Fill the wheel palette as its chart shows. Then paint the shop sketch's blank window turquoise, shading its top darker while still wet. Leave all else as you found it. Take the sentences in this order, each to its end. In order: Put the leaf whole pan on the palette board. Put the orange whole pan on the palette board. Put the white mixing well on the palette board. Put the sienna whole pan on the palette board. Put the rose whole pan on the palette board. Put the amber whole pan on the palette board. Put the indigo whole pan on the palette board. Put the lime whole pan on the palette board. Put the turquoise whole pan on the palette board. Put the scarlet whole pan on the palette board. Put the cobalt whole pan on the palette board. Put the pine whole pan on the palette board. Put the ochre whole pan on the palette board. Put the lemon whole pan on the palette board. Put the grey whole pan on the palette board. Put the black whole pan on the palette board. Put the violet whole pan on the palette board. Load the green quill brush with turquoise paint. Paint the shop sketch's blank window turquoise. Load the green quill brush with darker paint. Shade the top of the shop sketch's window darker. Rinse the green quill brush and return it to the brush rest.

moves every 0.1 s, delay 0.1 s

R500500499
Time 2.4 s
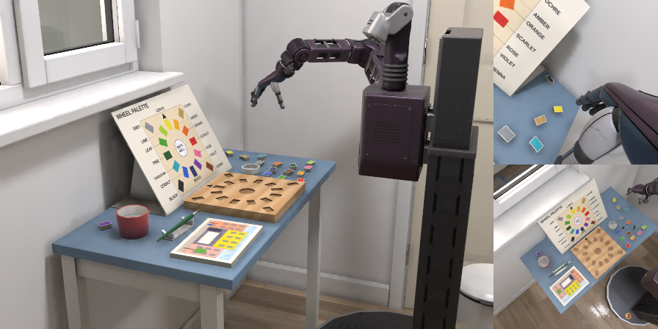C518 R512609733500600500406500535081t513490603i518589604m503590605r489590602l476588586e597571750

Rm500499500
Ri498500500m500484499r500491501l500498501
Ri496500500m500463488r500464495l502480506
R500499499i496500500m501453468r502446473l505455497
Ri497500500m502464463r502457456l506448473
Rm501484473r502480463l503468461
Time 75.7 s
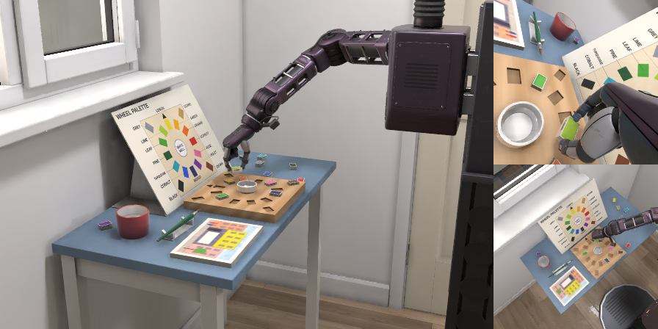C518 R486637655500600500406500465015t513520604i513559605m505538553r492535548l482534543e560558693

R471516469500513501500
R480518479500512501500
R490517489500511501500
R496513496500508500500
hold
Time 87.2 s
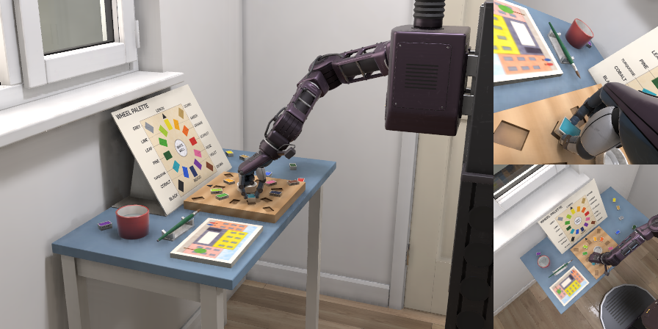C518 R499645626500600500401500486007t513526604i513553605m506538553r492535547l482535543e553575683

R501505500
R501506499
R500505499
hold
R500500499
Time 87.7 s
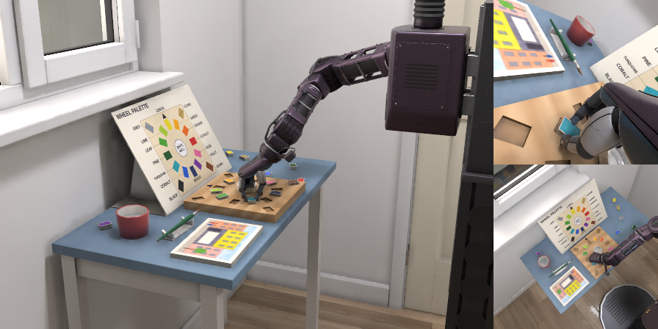C518 R499648626500600499401500486007t513526604i513553605m506538553r492535547l482535543e554576683

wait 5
Rt501510498r500501500
Rt500505499i500495499
Rt500500499i500501500r500499500
Rt500498500i500503500r500499500
Rt500496500i500505500
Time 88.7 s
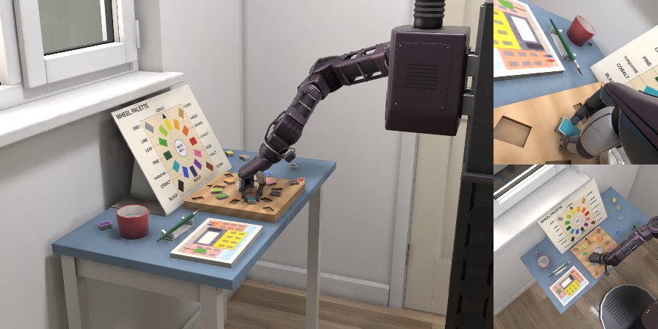C518 R499648626500600500401500486008t513525604i513554605m506538553r492535547l482535543e554576683

Rt500494500i500506500m500499503r500500502l500500501
R500499499i500507500m500500505r500499503
Rm500500505r500499506l500498504
Rm500500505l500499503
Ri499500500m500499504l501498503
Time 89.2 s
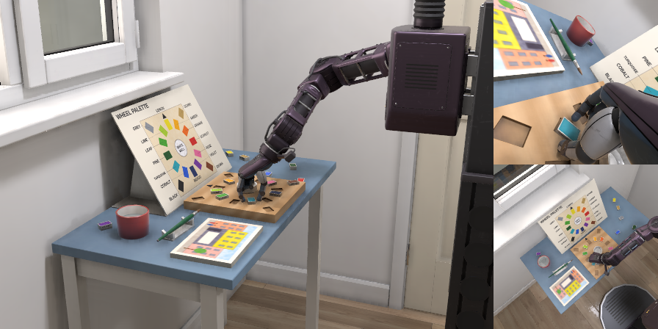C518 R499648626500600500401500486018t513518604i513562605m506537557r492534550l482534545e554576683

Ri500499500r500500503l501499502
R500495499i500498500m500500502r500500502l501499502
R500489499t500499500i500501500
R504484503i500501500l500500501
R509483509l500500501
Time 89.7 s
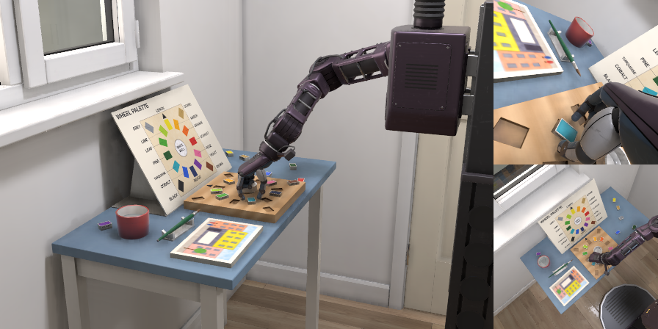C518 R499646626500600500401500486018t513518604i513561605m506536562r492534555l483532549e554575684

R517486522501503500500
R526491535501506500500
R532495544500508499500e540490531
R535499547500508499500e545490530
R535501547500508500500e549492527
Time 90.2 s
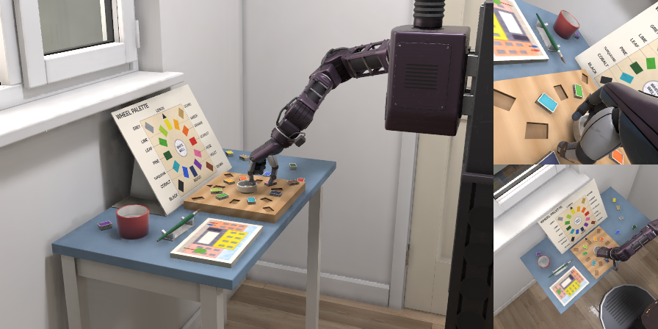C518 R508640639500600500400500493020t513517604i513562605m506537562r492534555l482532550e565571694

R535503547500508500500e552494523
R534505547500508500500e552495518
R534507546500508499500e551494514
R533509545500509499500e548494510
R530510541501509500500e543496506
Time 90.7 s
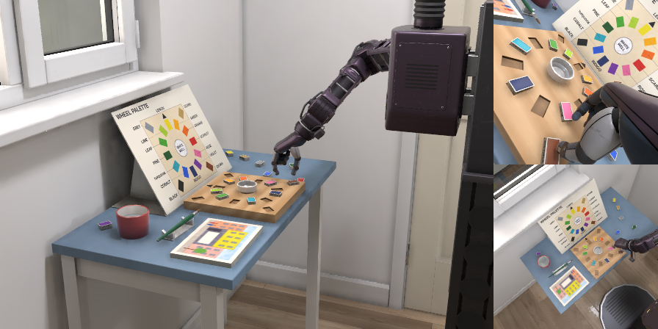C518 R523641661500600500400500505020t513517604i513562605m506537562r492534555l482532550e590567706

R524511532501507500500e531497503
R517511522500506500500
R509508512500504500500
hold
R501501501
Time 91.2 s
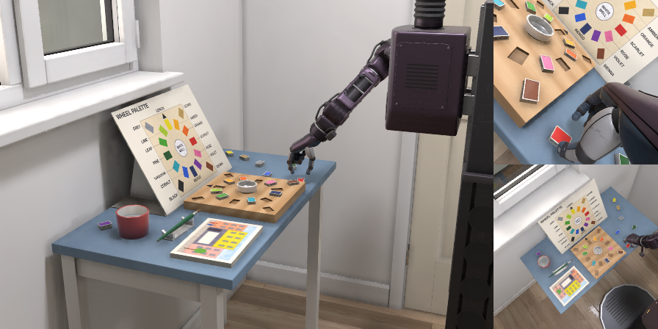C518 R535647678500600500402500518020t513517604i513562605m506537562r492534555l482532550e604566708

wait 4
R499500499
hold
R499500499
hold
hold
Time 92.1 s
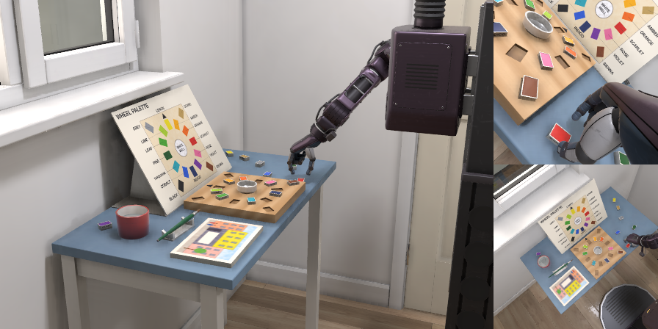C518 R535647679500600500402500518020t513517604i513562605m506537562r492534555l482532550e604566707

R500506499
R500511499
R500514499
R501513499
R500508499
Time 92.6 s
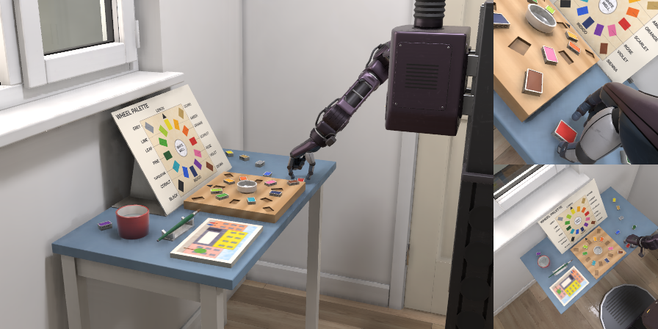C518 R535652679500600500402500518020t513517604i513562605m506537562r492534555l482532550e603568707

R500503499
hold
Rt500505500i500495500
Rt500511500i500489500
Rt500511500i500489500
Rt500502500i500497500
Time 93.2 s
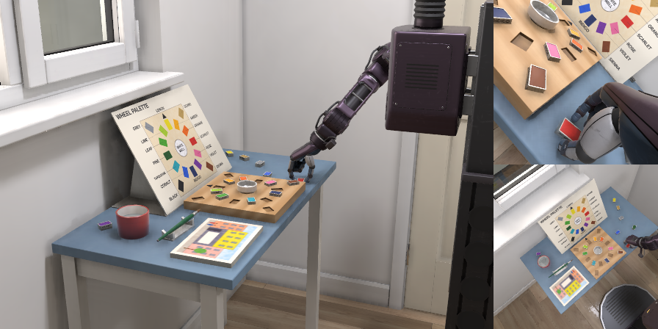C518 R535653679500600500402500518013t513521604i513558605m506537562r492534555l482532550e603569707

Rt500506498i501494498m500500498r500500498l500501499
Rt501510497i502489496m500500497l500500498
Ri502490497r500500497l501500498
Rt501511497i501490497m500500497l501500498
Rm500500497r500500498l501500498
